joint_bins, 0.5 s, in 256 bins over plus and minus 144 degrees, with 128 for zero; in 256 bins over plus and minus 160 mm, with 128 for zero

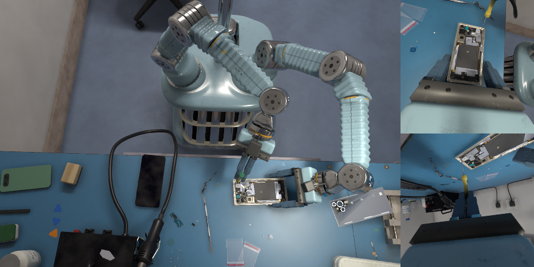R joints -62 35 -20 77 -57 68 82, 576 42 103, 75 -31 -59, 39 92 0, 8. L joints 13 32 18 65 19 81 92, 601 157 23, 4 -74 -67, -100 -6 0, 77. Torso joints 245. Camera 754 -77 930, -34 0 -94, -3 100 1

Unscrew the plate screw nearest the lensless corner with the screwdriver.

128 129 128 127 128 129 129 0 128 128 128 128 128 128 128 183 128
